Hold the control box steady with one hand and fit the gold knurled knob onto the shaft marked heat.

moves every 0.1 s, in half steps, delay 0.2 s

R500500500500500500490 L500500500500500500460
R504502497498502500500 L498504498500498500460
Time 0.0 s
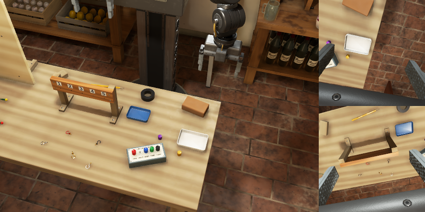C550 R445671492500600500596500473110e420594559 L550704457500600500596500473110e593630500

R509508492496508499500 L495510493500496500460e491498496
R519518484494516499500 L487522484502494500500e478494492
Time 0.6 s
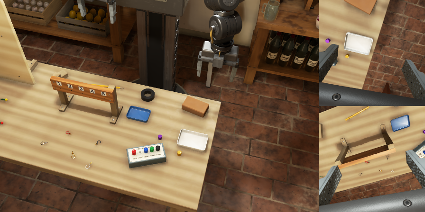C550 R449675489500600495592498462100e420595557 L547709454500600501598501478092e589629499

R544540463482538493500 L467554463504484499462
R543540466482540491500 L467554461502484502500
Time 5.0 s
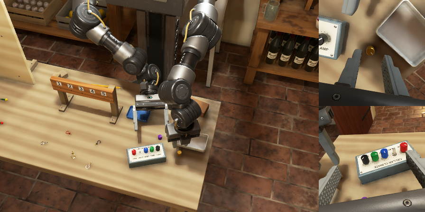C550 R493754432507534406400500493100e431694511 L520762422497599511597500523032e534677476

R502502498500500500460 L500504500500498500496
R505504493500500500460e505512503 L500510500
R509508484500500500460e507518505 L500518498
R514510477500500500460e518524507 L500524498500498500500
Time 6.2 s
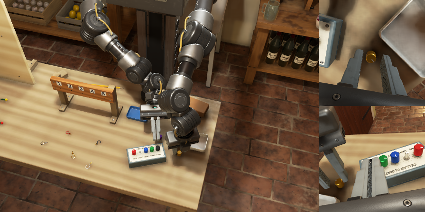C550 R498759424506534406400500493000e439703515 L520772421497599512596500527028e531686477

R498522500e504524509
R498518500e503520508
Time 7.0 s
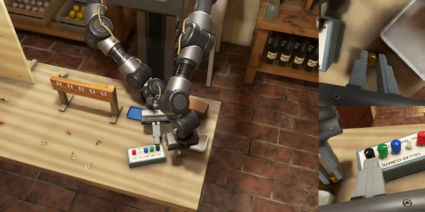C550 R499765424507534406400500493000e441711518 L520774422497599512596500527015e530688477

hold
L500488498
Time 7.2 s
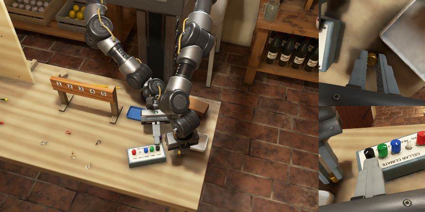C550 R499765424507533406400500493000e441711518 L520774422497599512596500527015e530688477

L500472498500502500500
L500444498500510500500
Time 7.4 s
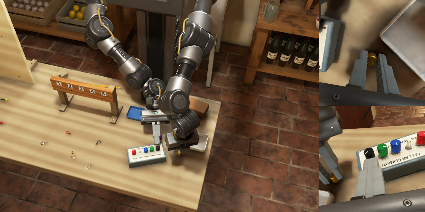C550 R499765424507533406400500493000e441711518 L520774422497599512596500527015e530688477

L502426500500520502500
L500422500499530504500
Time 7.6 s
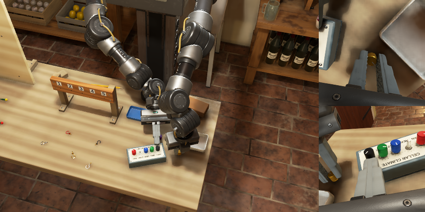C550 R499765424507533406400500493000e441711518 L519771421497599512597500526015e531684477

L502434500499538504500
L500460500499554506500
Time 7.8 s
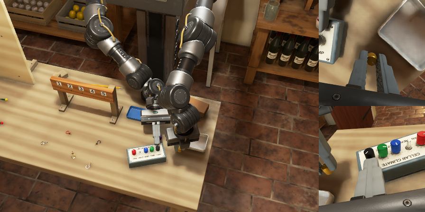C550 R499765424507533406400500493000e441711518 L519765421497599512598501521015e532680476

L500484500499570508500e505478503
L500500498498588511500e506492497
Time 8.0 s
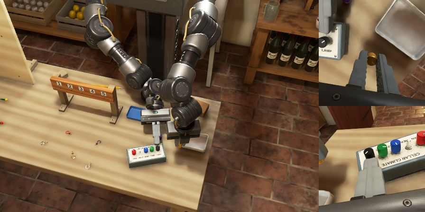C550 R499765424507533406400500493000e441711518 L520758422497599511600502509015e535674476

L500502498496600511500e504496499
L500502498496606513500e502498500
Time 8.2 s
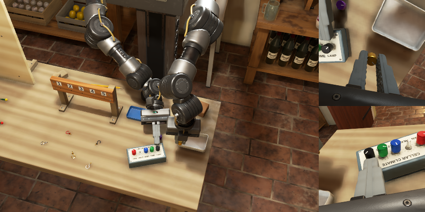C550 R499765424507533406400500493000e441711518 L520756422497599512599505487015e535671476

L500500498496610513500e498502500
L500502498496610513500e498504500
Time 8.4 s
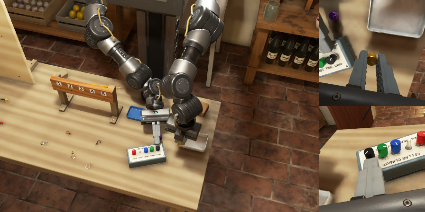C550 R499765424507533406400500493000e441711518 L520756422497599511586509449015e536671476

L500502498496612513500e498502500
L500502500496610511500e498502500
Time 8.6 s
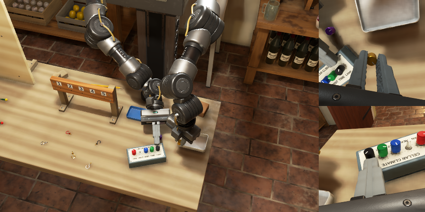C550 R499765424507533406400500493000e441711518 L520756422496599511562511422015e536671476

L500500498496612511500
L500502498496610513500e500500500
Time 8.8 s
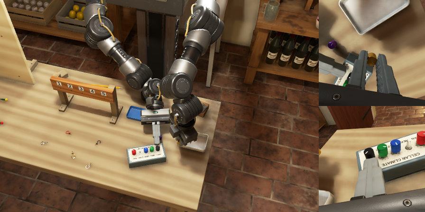C550 R499765424507533406400500493000e441711518 L520756422496599511539512408015e536671476

L502500498498610513500e498498498
L500502500496610513500e502504500
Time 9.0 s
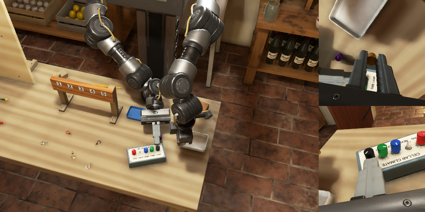C550 R499765424507533406400500493000e441711518 L519756422497599511502511401015e536671476

L500500498496612513500e500498500
L500502498496610513500e502500498
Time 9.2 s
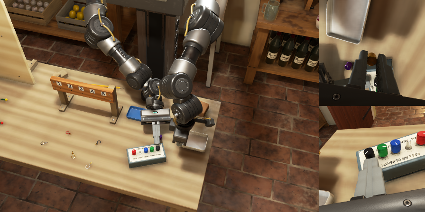C550 R499765424507533406400500493000e441711518 L520756422497599512467510406015e535671476

L500502498496610513500e498502502
L500502498496610513500e502498500
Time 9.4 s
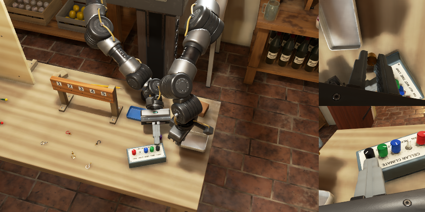C550 R499765424507533406400500493000e441711518 L520756422497599511435507424015e536671476

L502502498496610513500e502500500
L500500498496610513500e502496500
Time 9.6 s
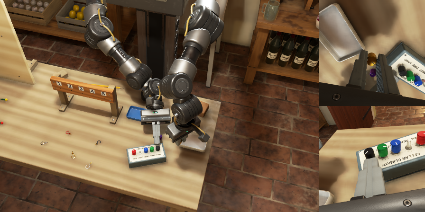C550 R499765424507533406400500493000e441711518 L519756422497599512412503452015e536671476

L500500500496608513500e500502502
L500500500498600511500
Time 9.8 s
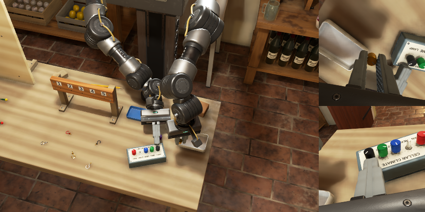C550 R499765424507533406400500493000e441711518 L520756421497599512401498486015e536670476

L498502498498586511500e496504501
L489502496494566509500e508500497
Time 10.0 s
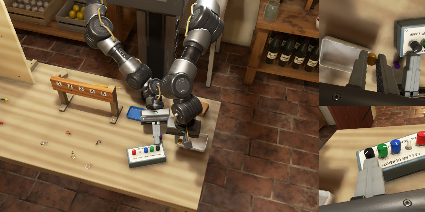C550 R499765424507533406400500493000e441711518 L520756422497599511403494521015e536670476

L476500492488548510500e518500499
L455496490485540509500e510492498
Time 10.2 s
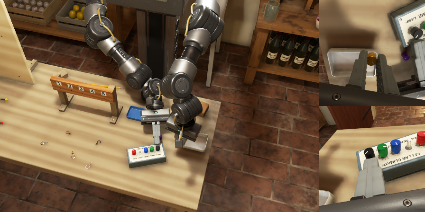C550 R499765424507533406400500493000e441711518 L520756422497599512413491549015e536670476

L435494488483538507500e491494504
L416494487483536507500e472496505
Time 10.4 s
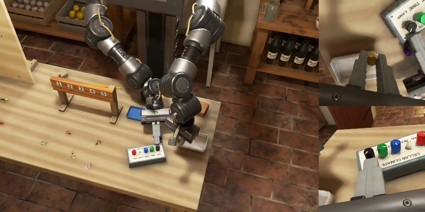C550 R499765424507533406400500493000e441711518 L518756421495600509423491564015e537670476

Re500502502 L410494484485534507500e458500506
L406494485487530504500
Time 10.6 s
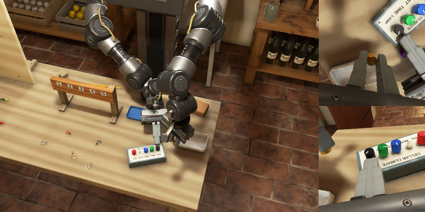C550 R499765424507533406400500493000e441711518 L512756420494600504433492574015e537670476

L408494484489526504500
L408492484491518504500
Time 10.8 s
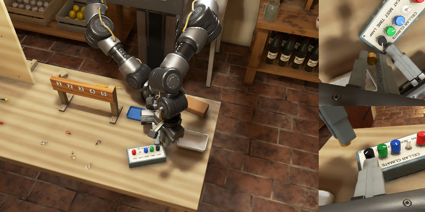C550 R498765424507533406400500493000e441711518 L502755419491600499444496583015e530670477

L418498487492512501500
L441510490496508501500
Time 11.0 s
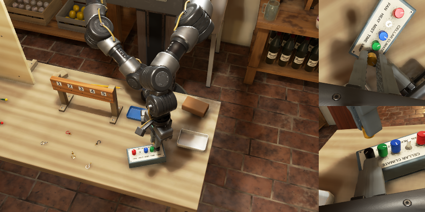C550 R499765424507533406400500493000e441711518 L495754418490599497449498586015e526670478

L468520494
L489526496
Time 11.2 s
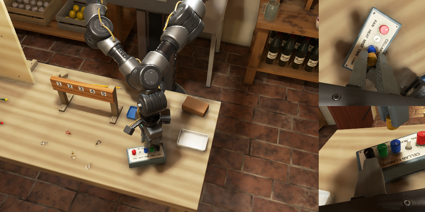C550 R499765424507533406400500493000e441711518 L487754417489599495453499588015e518673480

L497520496
hold
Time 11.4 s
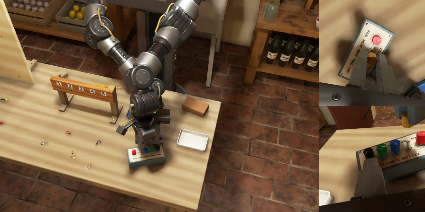C550 R498765424507533406400500493000e441711518 L483755416489599495455500589015e514676482

hold
hold
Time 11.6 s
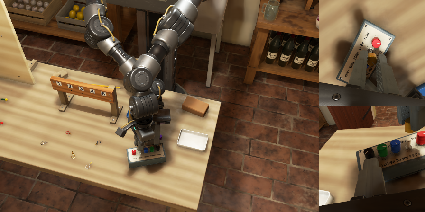C550 R499765424507533406400500493000e441711518 L483757416489599495455500589015e513678482

L502504498
L502508498
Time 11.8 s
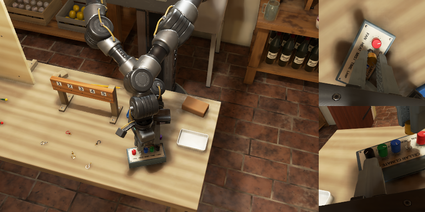C550 R499765424507533406400500493000e441711518 L483758416489599495455500589015e513678482

L502514498
L500516498
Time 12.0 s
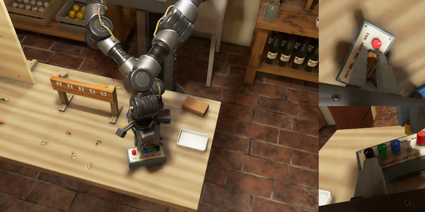C550 R499765424507533406400500493000e441711518 L483758416489599495455500589015e513679482

L500516498
L502512498
